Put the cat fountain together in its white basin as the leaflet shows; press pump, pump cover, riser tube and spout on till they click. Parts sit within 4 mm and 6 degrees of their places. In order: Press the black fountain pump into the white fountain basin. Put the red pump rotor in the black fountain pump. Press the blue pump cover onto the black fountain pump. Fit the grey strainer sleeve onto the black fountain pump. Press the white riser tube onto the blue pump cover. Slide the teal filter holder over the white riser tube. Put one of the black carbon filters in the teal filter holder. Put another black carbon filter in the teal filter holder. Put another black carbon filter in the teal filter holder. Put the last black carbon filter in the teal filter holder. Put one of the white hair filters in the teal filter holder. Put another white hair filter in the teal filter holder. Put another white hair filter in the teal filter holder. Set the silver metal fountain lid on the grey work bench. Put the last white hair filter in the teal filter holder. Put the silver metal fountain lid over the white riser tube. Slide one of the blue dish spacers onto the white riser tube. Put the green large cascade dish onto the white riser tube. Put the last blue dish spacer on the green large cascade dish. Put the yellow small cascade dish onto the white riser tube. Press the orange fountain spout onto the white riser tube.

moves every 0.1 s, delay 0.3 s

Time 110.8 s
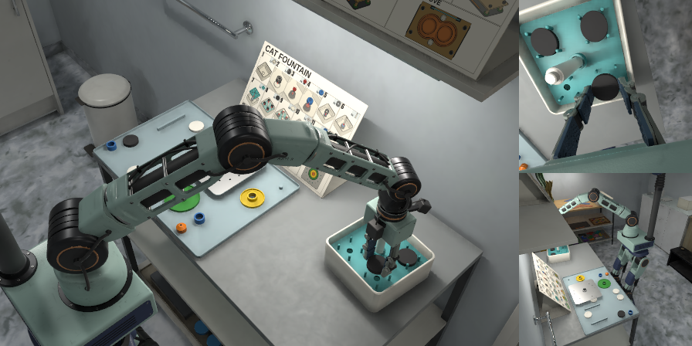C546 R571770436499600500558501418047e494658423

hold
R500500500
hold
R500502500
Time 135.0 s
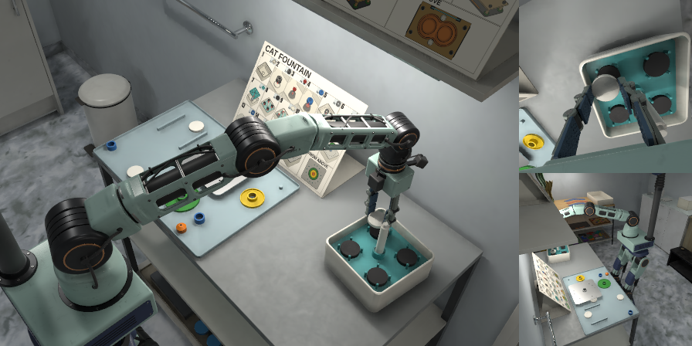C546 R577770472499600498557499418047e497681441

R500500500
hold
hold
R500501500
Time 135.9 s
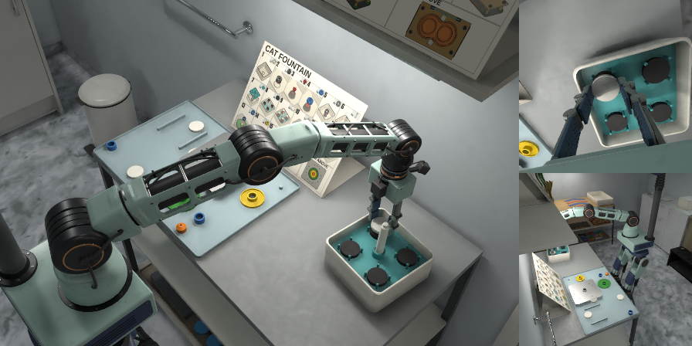C546 R577774472500600498557499418047e498683441

R500506500
R500504500
hold
hold
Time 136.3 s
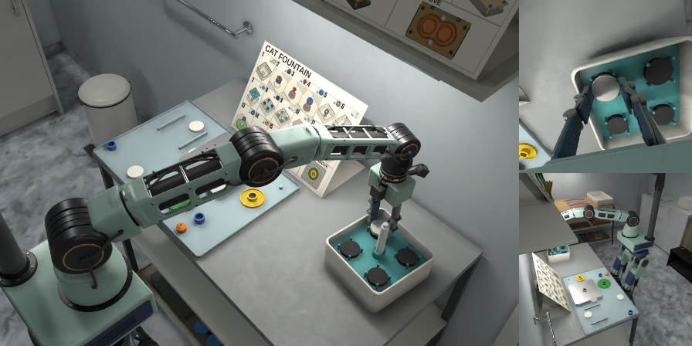C546 R577776472500600498557499418047e498685441

R500501500500499501510
R500501500500499501507
hold
hold
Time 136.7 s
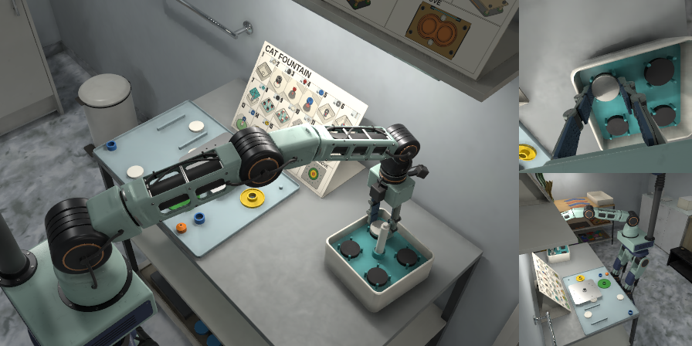C546 R577777472499600498558499418049e498685441

R500498500
R500490501
R498480501
R490471504
R479469508
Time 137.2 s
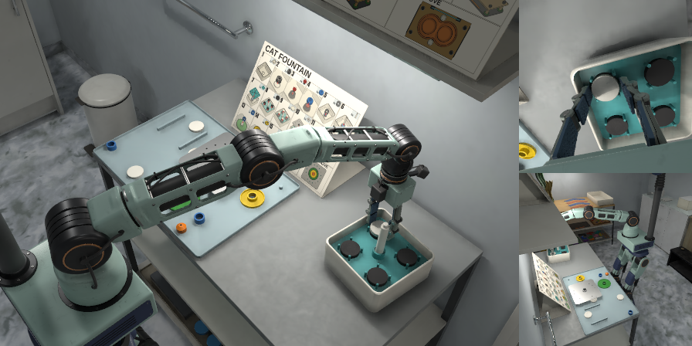C546 R577775472499600498558499418054e498685441

R465478514
R455491517500500500505
R451499518
R452502518
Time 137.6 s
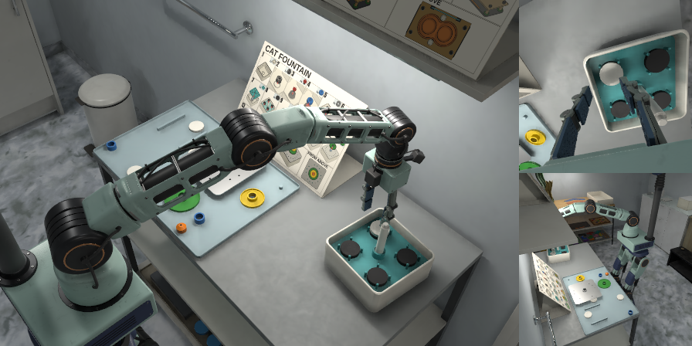C546 R569764475500600498558499418054e492667443

R451505519
R452506518
R451507519
R453507518
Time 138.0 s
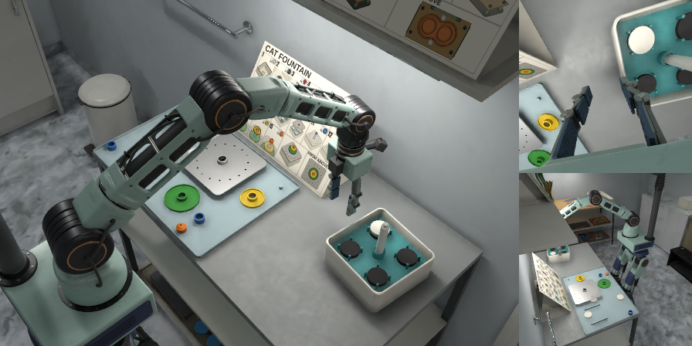C546 R548764483500600499558499418054e480651447

R453507518
R452506518
R451506519
R453506519
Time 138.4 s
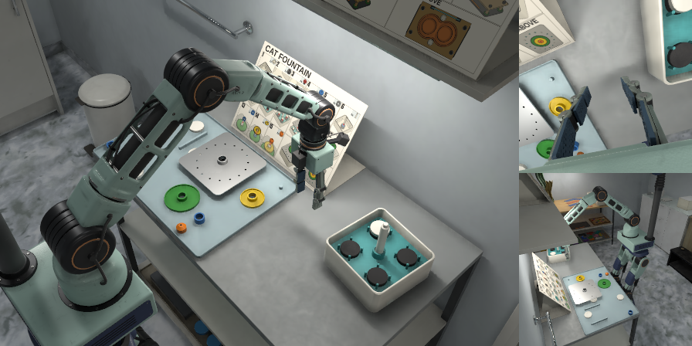C546 R527767491500600498558499418059e470644451

R453507519
R452507518
R452507518
R452506518
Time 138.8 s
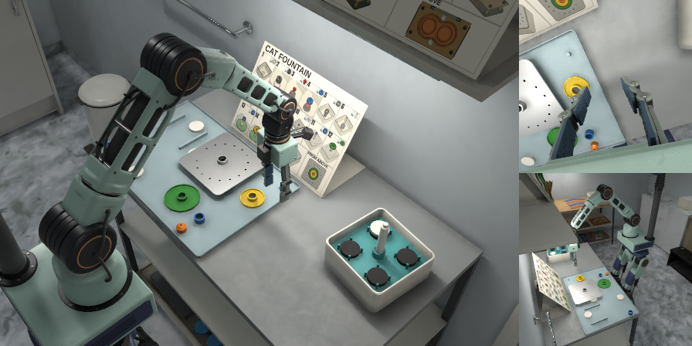C546 R506770500500600498558499418059e460639456

R453507518
R453507519
R452507519
R452506518501500500500
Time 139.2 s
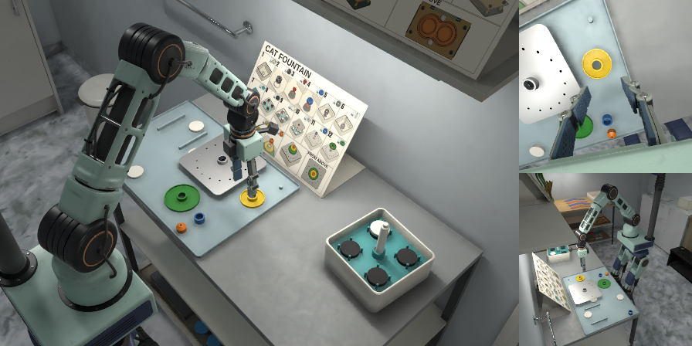C546 R485773508500600498558499418059e450638461

R452506518
R453506519
R452507518
R452507518
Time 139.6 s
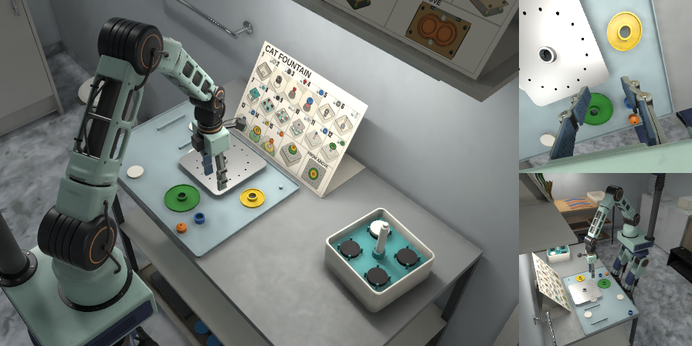C546 R464776516501600499558499418059e439638466

R452507518
R452507519
R453507519
R452507518
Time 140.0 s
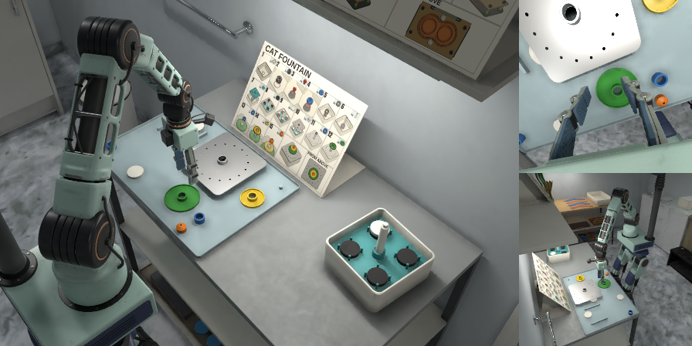C546 R443779525501600499558499418059e428640472

R452506518
R454506518
R459506516
R467505513
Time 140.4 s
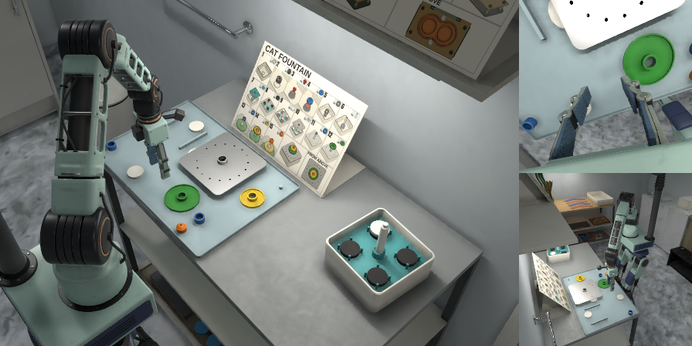C546 R422782533501600499558499418059e416645477

R478505509
R488505505
hold
R499501501
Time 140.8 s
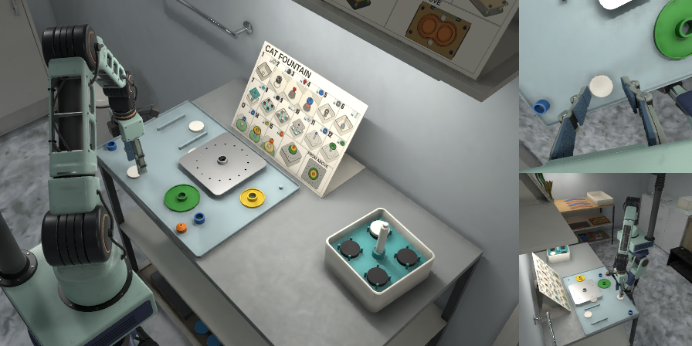C546 R407785539501600499558499418059e408649480

R500500500
hold
R500501500
R500505500
R500510500
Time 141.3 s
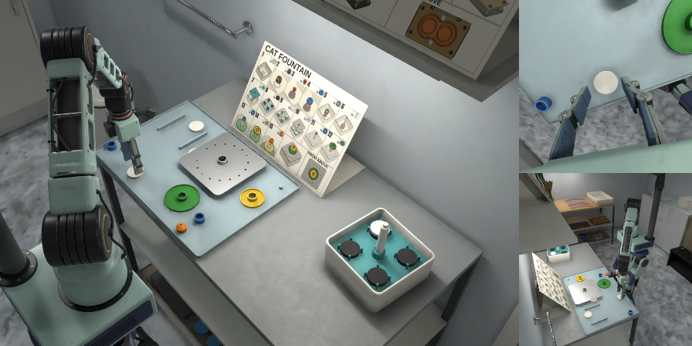C546 R406785539501600499558499418059e407650480

R500514500
R500514500
R500511500
R500507500
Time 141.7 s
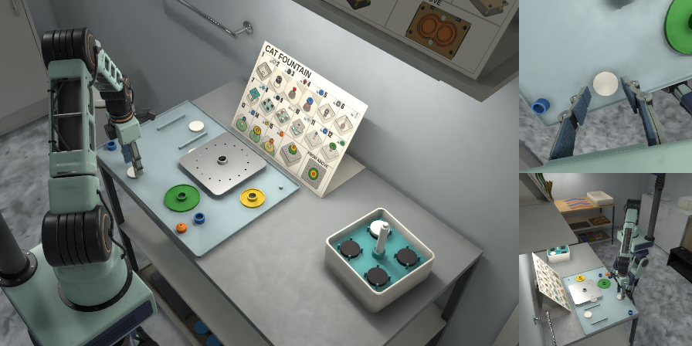C546 R406789539501600499558499418059e407652482

hold
hold
R500500500500500500479
hold
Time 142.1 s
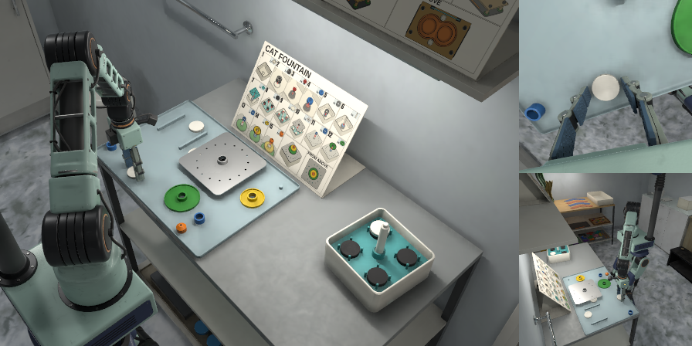C546 R406793539501600499558499418059e407655483

hold
hold
hold
hold
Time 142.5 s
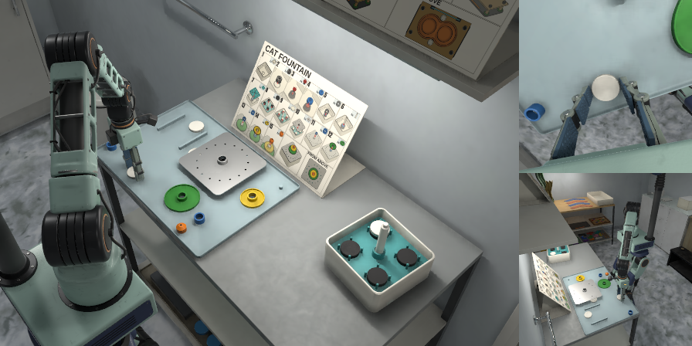C546 R406793539501600500558499418048e407655483

hold
hold
R500490500
R503480498
R516474490
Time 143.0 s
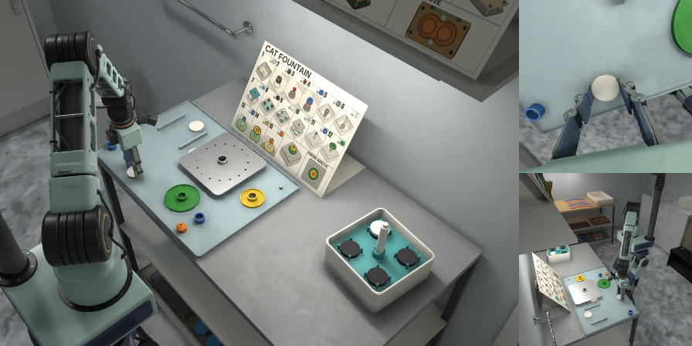C546 R406793539501600500558499418047e407655483

R530474482
R540478477
R544485474
R545490472
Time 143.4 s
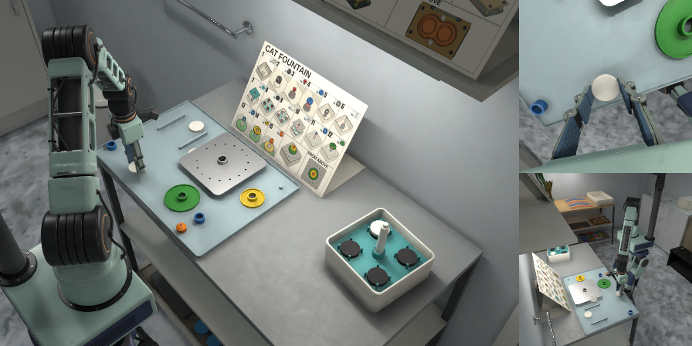C546 R413783535501600500558500418047e411646477

R545492472
R546493472
R546495472
R546495472
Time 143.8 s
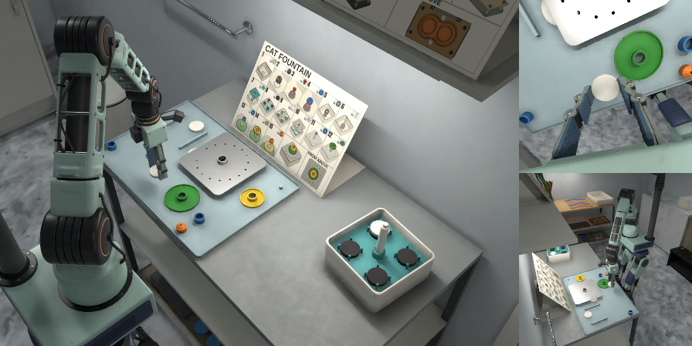C546 R432777523500600500558500418047e422637470

R546495472
R546495472
R546495472
R546495472
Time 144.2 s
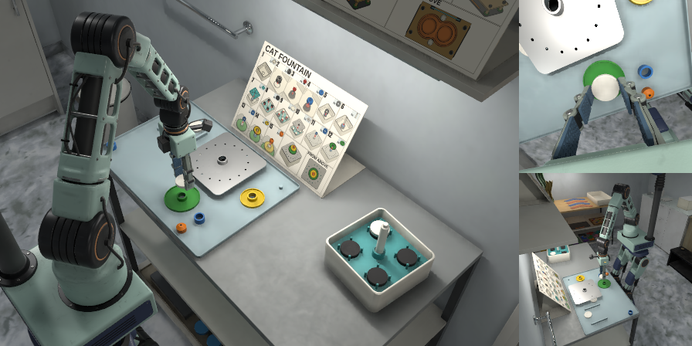C546 R452775510500600500558500418047e434633463

R546494472
R546494472
R546495472
R547495472
